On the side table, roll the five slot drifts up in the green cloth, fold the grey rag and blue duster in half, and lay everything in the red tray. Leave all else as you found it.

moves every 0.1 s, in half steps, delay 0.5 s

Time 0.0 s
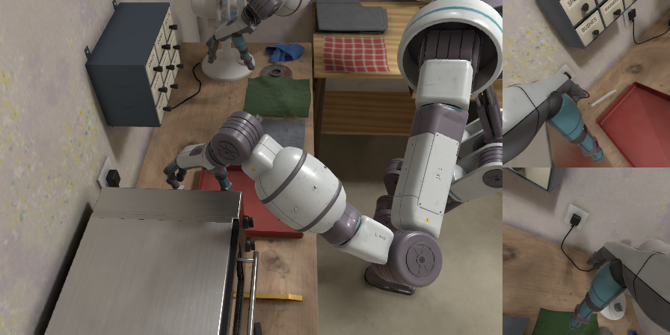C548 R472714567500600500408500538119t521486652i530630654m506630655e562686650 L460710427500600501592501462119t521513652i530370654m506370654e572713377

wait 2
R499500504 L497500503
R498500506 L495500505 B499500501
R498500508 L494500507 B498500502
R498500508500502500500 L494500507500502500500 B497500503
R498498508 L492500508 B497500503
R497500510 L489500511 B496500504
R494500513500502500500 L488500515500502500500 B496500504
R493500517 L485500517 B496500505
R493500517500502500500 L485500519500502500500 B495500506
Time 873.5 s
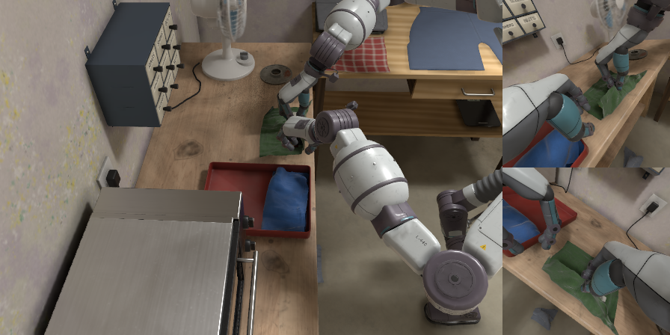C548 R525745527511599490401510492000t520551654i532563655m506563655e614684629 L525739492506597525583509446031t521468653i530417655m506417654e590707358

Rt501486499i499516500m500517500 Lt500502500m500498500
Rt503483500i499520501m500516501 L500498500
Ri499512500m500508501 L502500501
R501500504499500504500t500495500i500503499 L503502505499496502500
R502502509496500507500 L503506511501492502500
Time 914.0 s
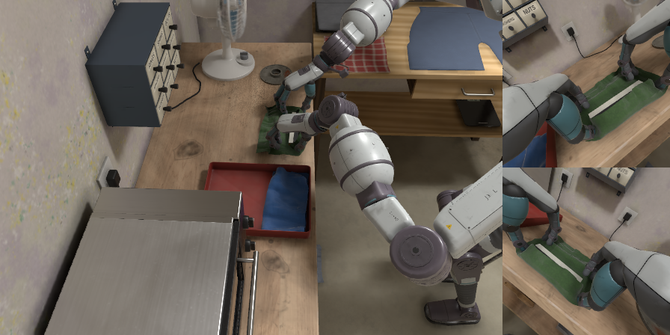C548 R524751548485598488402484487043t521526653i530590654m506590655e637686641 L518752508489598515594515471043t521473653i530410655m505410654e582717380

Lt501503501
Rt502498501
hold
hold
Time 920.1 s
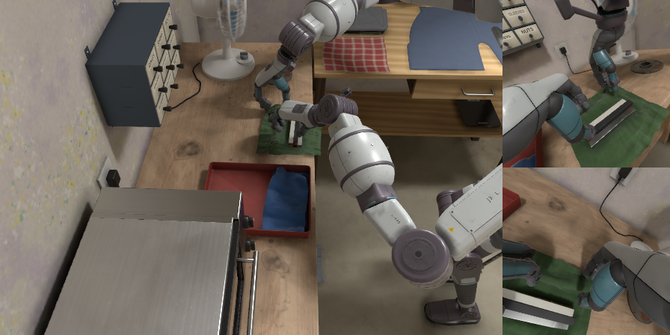C548 R509744547521597490406523524043t521526653i530590655m506590655e608680626 L520742516489594531588524459043t521473653i530410654m506410654e583717377

R524496488496480524500 L513504499502500509500e513508491
R528498489494482523500 L511506499502500509500e514512494
R530500489490482522500 L511508499504498509500e518518495
R534500491488482522500 L511508499504498509500
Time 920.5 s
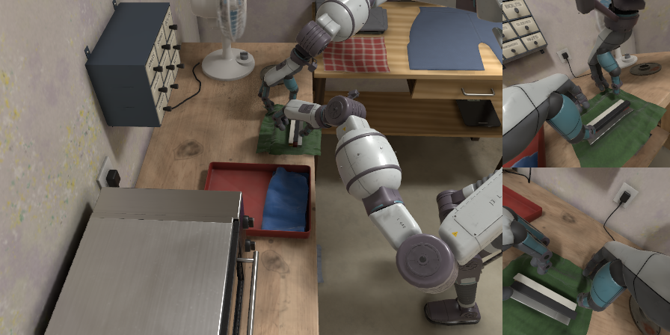C548 R514742544504600491400505507043t521526653i530590655m506590655e619682633 L523741516483593533586531459044t521474653i530410654m506410654e586720375

R534502491487484524500 L510510501502500509500
R534504491487484524500 L506512500
R533508492487482524500 L502514501
R529510493488484522500 L500516500
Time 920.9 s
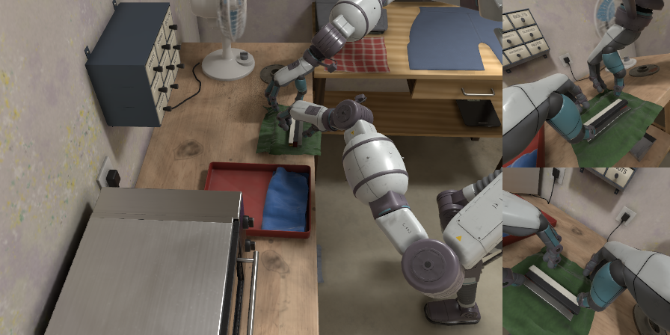C548 R518741541488599488401487492043t521526653i530590655m506590655e629682638 L525742516477591535584537460044t521474653i530410654m506410654e589722373

R526516495489486518500 L500516500
R519522497493490511500 L500514500
R511528497 L500510500
R505526497 L500508500
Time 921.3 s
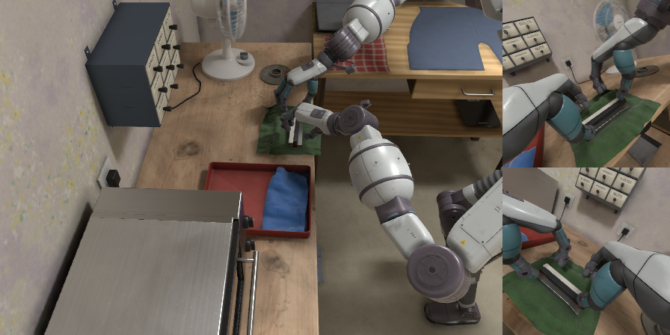C548 R525741539473594478407469482043t521526653i530590655m506590655e641684643 L527744515472589536582542461044t521474653i530410654m506410654e592725373

R501518498 L498506499
R500510500
hold
hold
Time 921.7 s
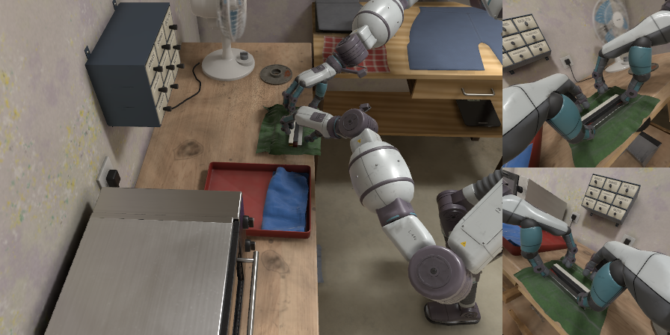C548 R529745538466589470412458476043t521526653i530590655m506590655e647688644 L527747516472589536582542461044t521474653i530410654m506410654e593726373

hold
hold
R498500501 L498500499
R496500501 L496500501
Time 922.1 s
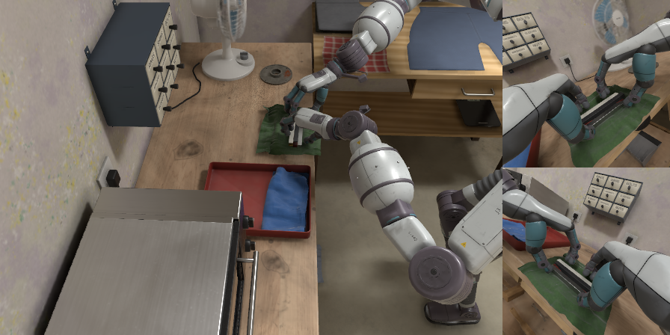C548 R530748537466589470412458476043t521526653i530590655m506590655e647689644 L527748515472589536582542461044t521474653i530410654m506410654e593727373

R492500500 L494500500
R490500499 L492500500
R489500501 L490500499
R489500501499502502500 L489500501501500502500
R489500501 L489500501
R489502501 L489502501
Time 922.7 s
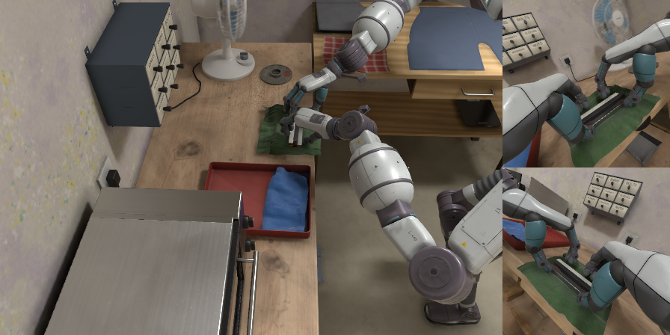C548 R529748537466589470412458476043t521526653i530590655m506590655e647689644 L526748516472589536582542461044t521474653i530410654m506410654e593726373

R489500501 L489500501
R489502501e490496497 L489502501
R489502501t500499501e490496497 L492500500500498500500t501501500
L494500500
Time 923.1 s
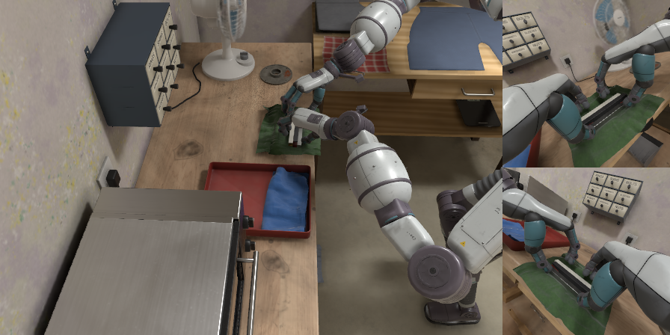C548 R527748537465589470412458477043t521526653i530590655m506590655e646690643 L524748516471589537582542461044t521474653i530410654m506410654e593727373

hold
R498502499
R498502499t500499500
hold
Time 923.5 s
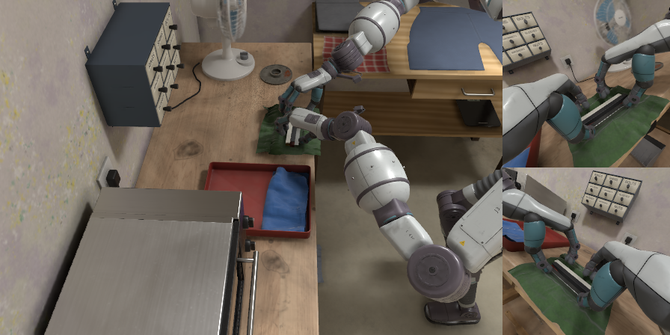C548 R525748538465589470412458477043t521526653i530590655m506590655e645690643 L522748516471589537582543461044t521474653i530410654m506410654e592726374

R500502500 L500502500t500499500
R502504501
R504506499 L500502500
R506506500500498500500
R504504499t499499499 L499502502500502500500t499500501
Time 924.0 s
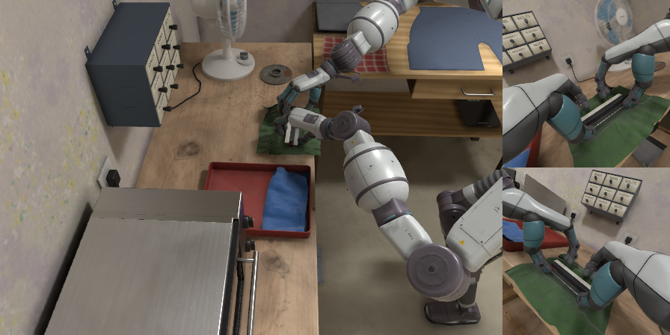C548 R524748538465589470412458477044t522526654i530590655m506590655e644689643 L521748516471589536582543462045t522475653i530410654m506410654e592726374

R500502500
R496502499 L498502499
R494500500
R492500500 L498500499
R491500502 L496500501t500499499
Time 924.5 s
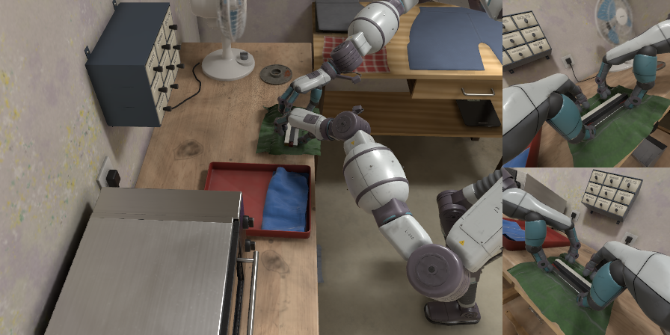C548 R525749538465589470412458477044t522526654i530590655m506590655e644690643 L521748516471589536582543462044t522474653i530410654m506410654e592726374

R489502501t499501501 L493500502
R489502501 L491500502e494492500
R489502501 L492500500
R489502501 L492500500
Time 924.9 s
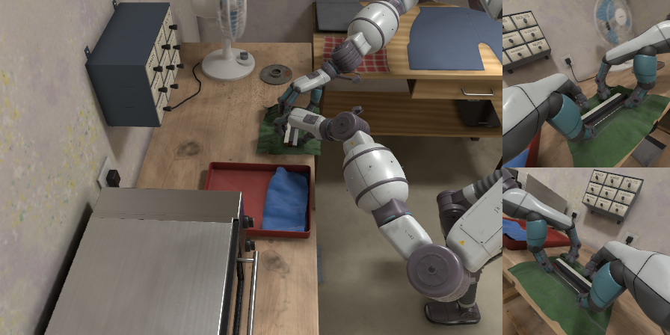C548 R524749538465589470412458476045t521525653i530590655m506590655e644690643 L521748516471589537582543461045t521475654i530410654m506410654e592726374

R490502499 L492502500
R489502501 L491500502
R489502501 L492500500
hold
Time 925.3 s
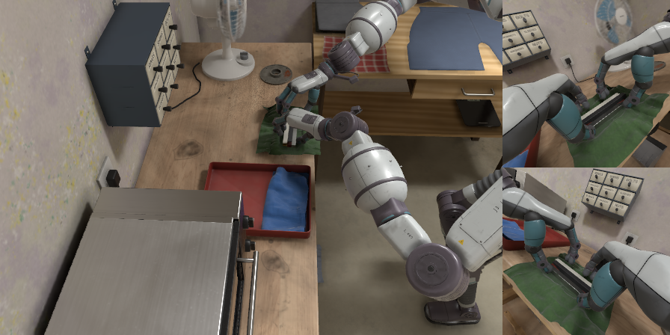C548 R522749538465589469412458476044t521525653i530590655m506590655e642690642 L520748516471589536582543461044t521474653i530410654m506410654e591725375

hold
hold
Rt500500499
R498504501
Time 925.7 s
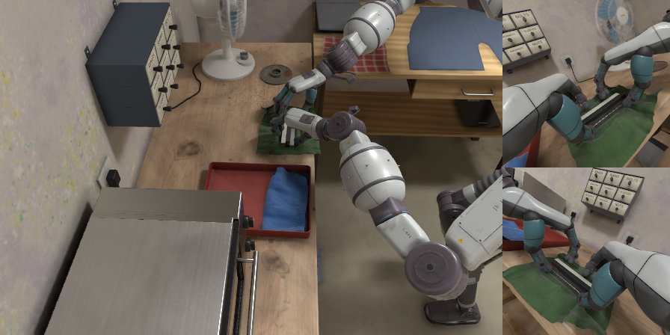C548 R520749538466589469412458476044t521526654i530590655m506590655e641690642 L518748516471589536582542461044t521474653i530410654m506410654e591725375

R498506501 L498502501t499500500
hold
R500506500
R502506499t500499501 L500500500t500501500
R506506500
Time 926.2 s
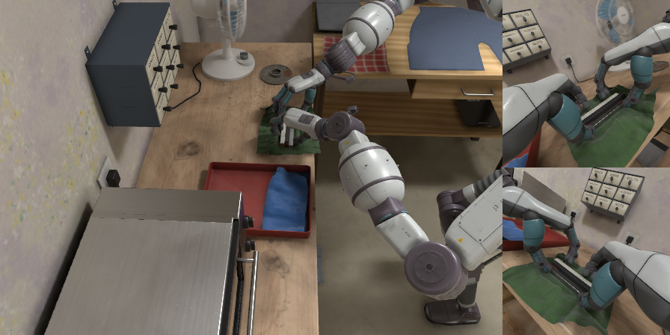C548 R520749538465589469412458476043t521526653i530590655m506590655e641690641 L518748516471589536582543461044t521474653i530410654m506410654e591725375

R506506500t500497501
R506508500
R509508498t500494501
R509506498t500493501 Lt500499500
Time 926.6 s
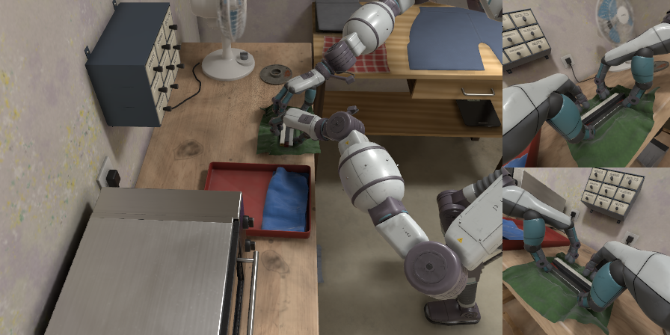C548 R520749538465589470412458476042t521528652i530590655m506590655e641690641 L518748516471589536582543461044t521474653i530410654m506410654e591725375

R509506498t500492501
R508508500t500491502
R508508500t500490502
R508508500t500489502
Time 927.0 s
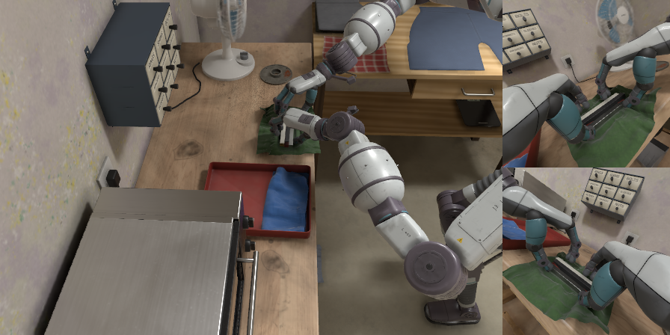C548 R521750538465589470413458476039t521530653i530590655m506590655e642690642 L518748516471589537582543461045t521475653i530410654m506410654e591725375

Rt500488501
Rt500487501
Rt500486501
Rt500486501
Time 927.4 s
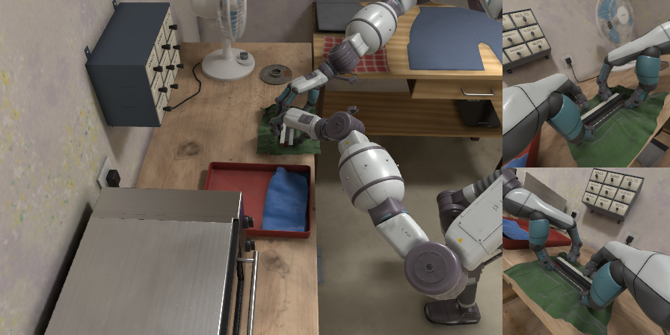C548 R523750538465589470413458476039t521531653i530590655m506591655e643690642 L518748516471589537582543461044t521474653i530410654m506410654e591725375

Rt500485501
hold
R504510499t499485501
R507510498t499485501
R509510498t499485501
R510510501t500484501
R510510501
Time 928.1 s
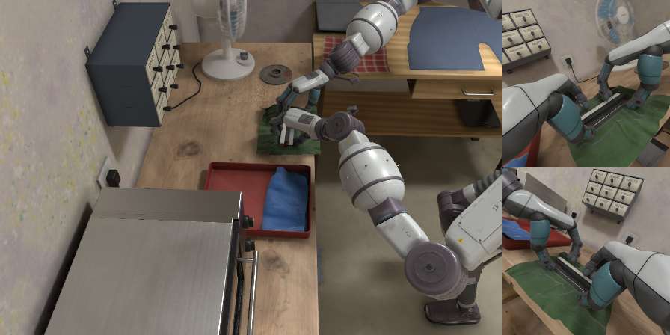C548 R523749538465589470413458476042t522528653i530590655m506591655e644690642 L518748516471589537582543461044t521474653i530410654m506410654e591725375

R509508498
R509510498498500499500
R509510498
Rt499486501
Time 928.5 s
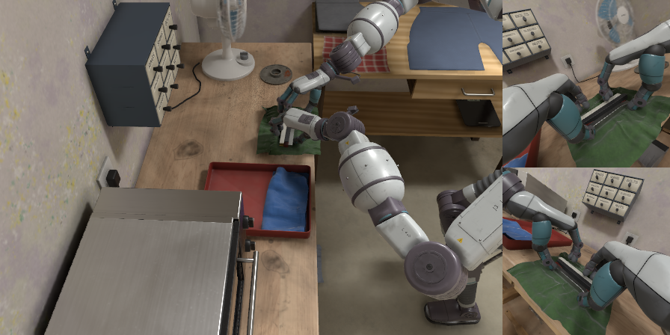C548 R524749538465589470413458476043t522527653i530590655m506591655e644690643 L518748516471589537582543461044t521474653i530410654m506410654e591725375

hold
hold
R500508500
R498506499
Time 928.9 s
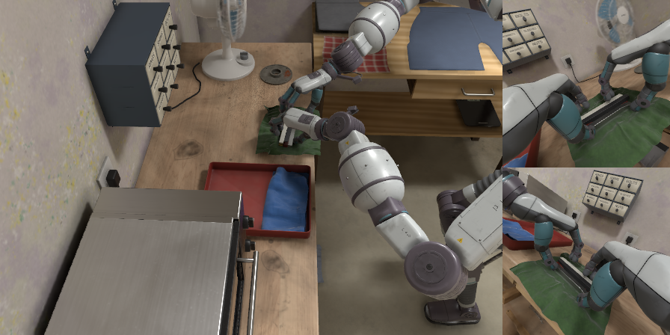C548 R526749538465589469413458477044t521525653i530590655m506591655e645690643 L518748516471589537582543461044t521474653i530410654m506410654e591725375

R496502499
R497502497t500488500
R496504493t500490500
R493504488t500493500
R490506483t501495500
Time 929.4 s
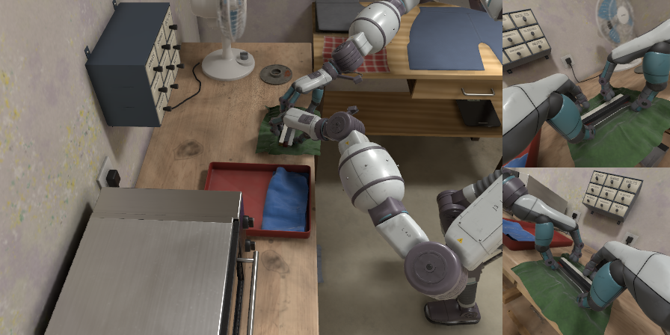C548 R526749537465589469413458477045t521524653i530590655m506591655e645690643 L518748516471589537582543461044t521474653i530410654m506410654e591725375

R488506482500502500500t501498500
R493506488t502500501
Rt502502501
R499506498t502503501
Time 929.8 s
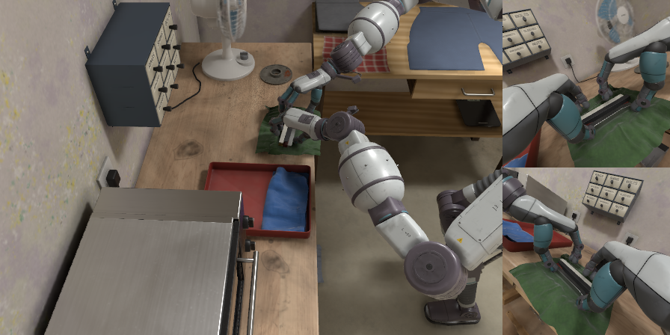C548 R524748536466589469412458477052t520518653i530590655m506591655e644690642 L518748516471589536582543461044t521474653i530410654m506410654e591725375

Rt502504500
Rt502504500
Rt501503499
Rt501503499
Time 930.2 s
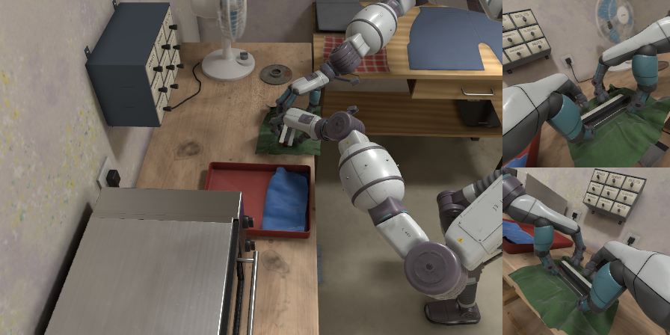C548 R523748534466589470412459477051t520519654i530590655m506591655e641692641 L518748516471589537582543461044t521474653i530410654m506410654e591725375

hold
Rt500502500
Rt499501500
R502500501
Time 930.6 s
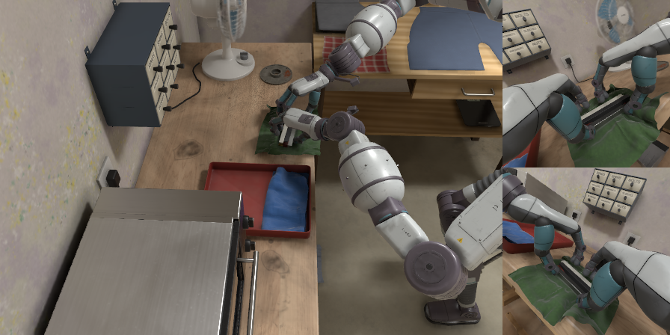C548 R523749534466589470412458477046t522524654i530590655m506591655e641692641 L518748516471589536582543461044t521474653i530410654m506410654e591725375

R503500505t499500500
R506500508
R506502508
R506502508
R506500508
